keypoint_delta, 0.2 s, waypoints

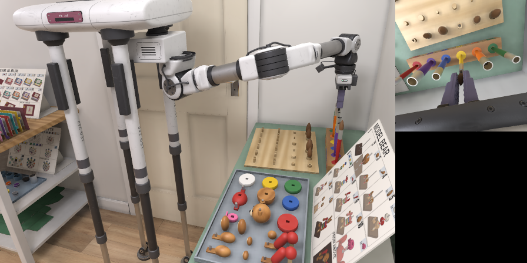R 515 410 1094, 0 100 0, 35 0 94, 10. Base. Camera 615, -3 41 91, 100 6 0

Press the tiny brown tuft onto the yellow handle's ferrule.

R501510500502499509495499490 B500500500
